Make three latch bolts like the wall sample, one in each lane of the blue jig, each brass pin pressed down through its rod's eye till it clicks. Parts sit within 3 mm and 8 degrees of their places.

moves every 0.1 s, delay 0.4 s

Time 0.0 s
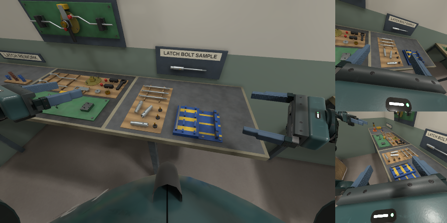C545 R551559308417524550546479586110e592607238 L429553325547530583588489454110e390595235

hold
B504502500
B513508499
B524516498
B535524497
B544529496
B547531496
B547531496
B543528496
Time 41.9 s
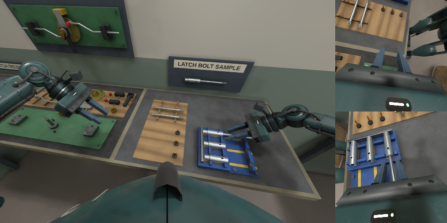C545 R564614327427567512516500599026e631547257 L441588328566574490484500401034e375561266

R459494526
R457500529
R456501529e478505541
R457501528
R457501528
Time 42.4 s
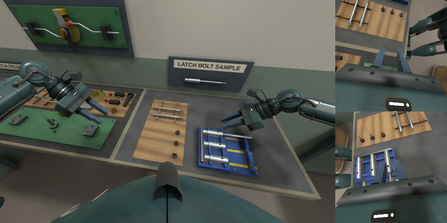C545 R553603334427567512516500599026e630546262 L441588328566574490484500401034e375561266

R457501527
R457501527
R457501528
R458501528
R458503527
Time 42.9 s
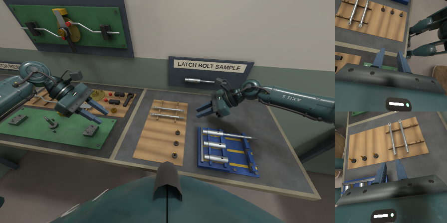C545 R530604349427567511516500599026e617550283 L441588328566574490484500401034e375561266

R461506525
R467508521
R475508516
R484507510
R492505506
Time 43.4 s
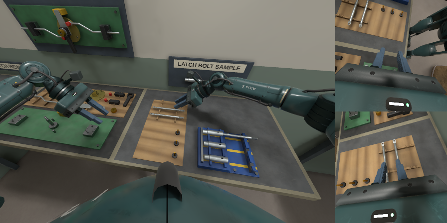C545 R507605364427567512516500599026e597553301 L441588328566574490484500401034e375561266

hold
R499500500499500500500
R500500500
hold
hold
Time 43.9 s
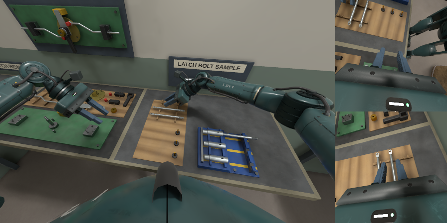C545 R497608371427567512516500599026e583556307 L441588328566574490484500401034e375561266

R498504500
R495509500
R492515501
R491518501
R494518500
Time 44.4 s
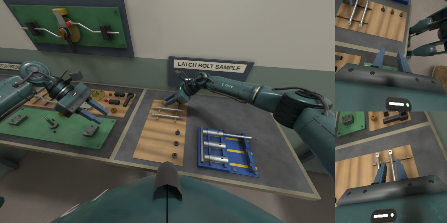C545 R496608371427568511516501599026e582556307 L441588328566574490484500401034e375561266

R497514500
R499509500
R500505501
hold
hold
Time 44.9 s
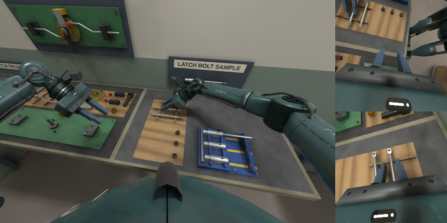C545 R493617371427568511516501599026e578561307 L441588328566574490484500401034e375561266

R500500500501500499474
hold
R500500500500500500500
hold
hold
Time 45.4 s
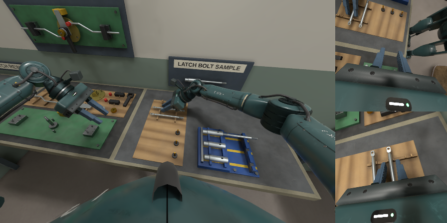C545 R493619371427568511516500599026e577562307 L441588328566574490484500401034e375561266

hold
R500499500
R500493500
R501484499e507486502
R505472496e515480501
R511465492e523478498
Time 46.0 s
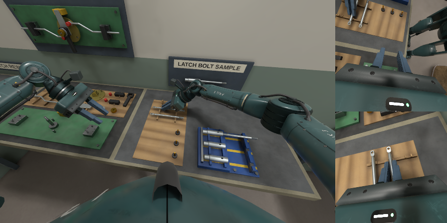C545 R493619371428568512516500599009e577562307 L441588328566574490484500401034e375561266

R523473483
R534487474
R540496470
R540498469
R540500468
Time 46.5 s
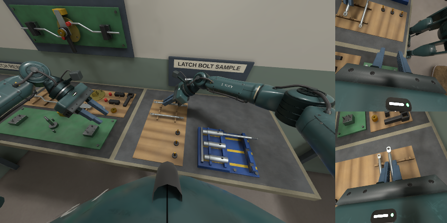C545 R496606368428568512516500599009e583555307 L441588328566574490484500401034e375561266

R541501469
R542501469
R541501468
R540500469
R541500469e528491460
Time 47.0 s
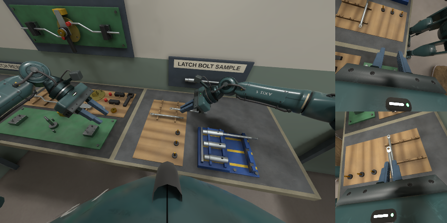C545 R517604352427568512516500599009e606551294 L441588328566574490484500401034e375561266

R541501469
R541500469
R540501469
R540500469
R540500469
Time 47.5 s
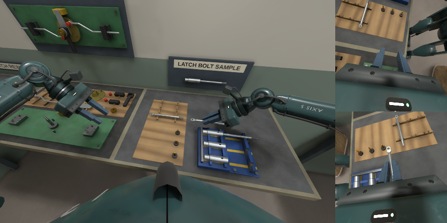C545 R540604335427568512516500599009e624548274 L441588328566574490484500401034e375561266

R539502470
R532507475
R524513482
R514513490500500499500
R507510494
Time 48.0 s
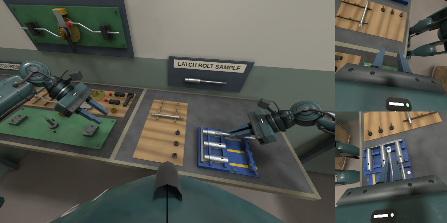C545 R562604318427567512516500599009e633543251 L441588328566574490484500401034e375561266

R503506497
hold
hold
hold
R500505501
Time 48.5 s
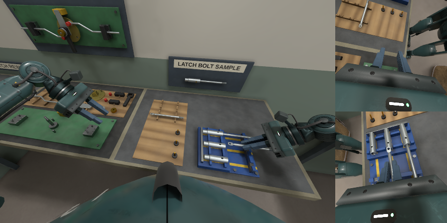C545 R571610311428568512516500599009e635540241 L441588328566574490484500401034e375561266

R500511501
R496512501
R491510502
R487506502
R485502502
R486499502
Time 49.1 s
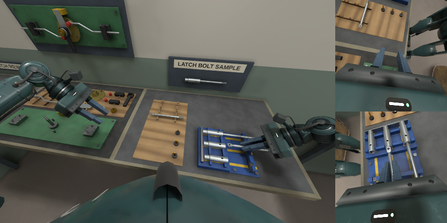C545 R571613311427568512516500599009e634541242 L441588328566574490484500401034e375561266

R488499502
R492500502
R494500501
R496500501
hold
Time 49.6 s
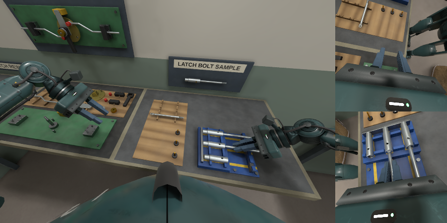C545 R564615312428568512516500599009e634543246 L441588328566574490484500401034e375561266

hold
hold
R500500500500500500500
hold
hold
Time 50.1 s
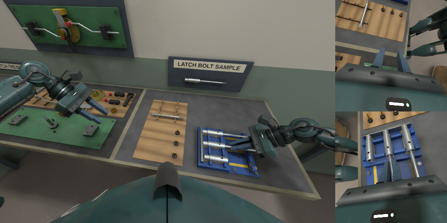C545 R562615313428568512516500599009e634544247 L441588328566574490484500401034e375561266

hold
R499500500500500500517
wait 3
R500497500
R500491500
R497482502
R490471506
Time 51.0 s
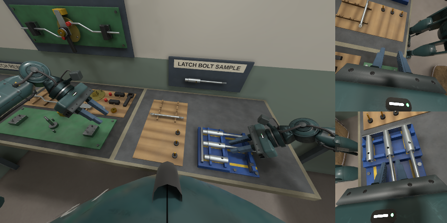C545 R562615313428568512516500599026e634544247 L441588328566574490484500401034e375561266

R481470513
R468482521
R459494528
R457499530
R457501529500501500500
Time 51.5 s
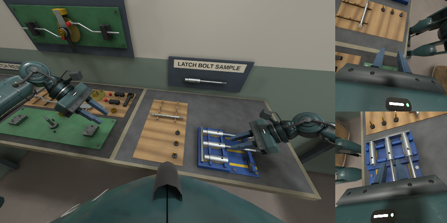C545 R560608314428568512516500599026e634543246 L441588328566574490484500401034e375561266

R457501529e479506545
R457501529
R458501529
R457501529
R458500529
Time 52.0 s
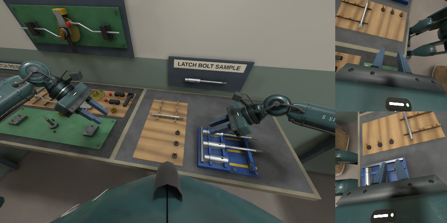C545 R539603328428568511516500599026e628548267 L441588328566574490484500401034e375561266

R457502529
R459504528
R462506526
R468509522
R475510517
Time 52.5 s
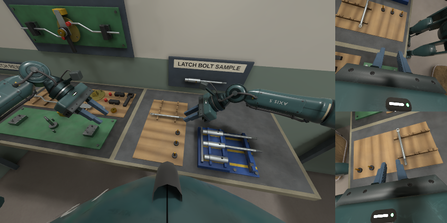C545 R516604344428569511516501599026e612551289 L441588328566574490484500401034e375561266

R484508511
R492504506
R497502503
hold
hold
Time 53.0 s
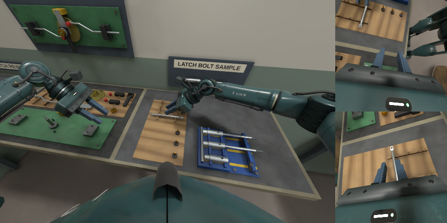C545 R497608356428569511516500599026e593556302 L441588328566574490484500401034e375561266

R498503500
R495508500
R492514501
R491518501500500499500
R494516501
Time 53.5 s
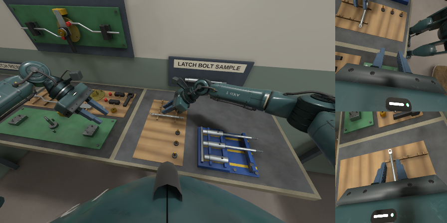C545 R494609358428569512516500599026e590557304 L441588328566574490484500401034e375561266

R497513501
R500509500
R500504500
R500501500
hold
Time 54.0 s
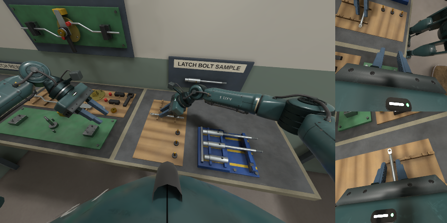C545 R491616358429569512516500599026e586560304 L441588328566574490484500401034e375561266

R500500500500500500474
hold
hold
hold
hold
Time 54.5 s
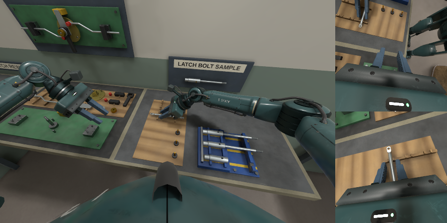C545 R491618358429569512516500599026e585562304 L441588328566574490484500401034e375561266

hold
R500499500
R500493500
R501484500
R505472496e511481501
R511465491e519476498
R523473482e531481489
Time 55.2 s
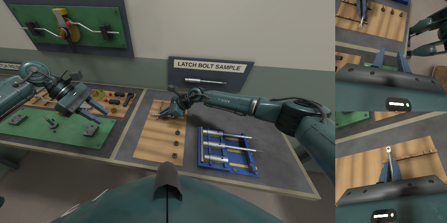C545 R491618358429569512516500599009e585562304 L441588328566574490484500401034e375561266

R534488473e539490480
R539496469e542493474
R540499468
R540500468
R541501468
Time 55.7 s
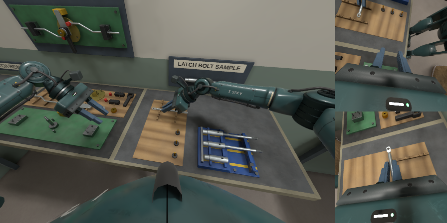C545 R496605354429569512517500599009e594553303 L441588328566574490484500401034e375561266

R541501467
R541501467
R540501468
R541501468
R541500468
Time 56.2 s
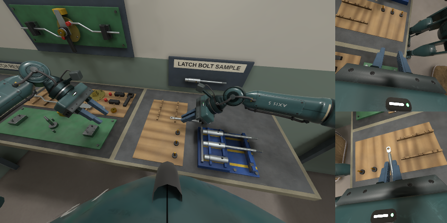C545 R518604337429569512517500599009e615550286 L441588328566574490484500401034e375561266

R540500468
R540501468
R541501468
R540501468
R538502470
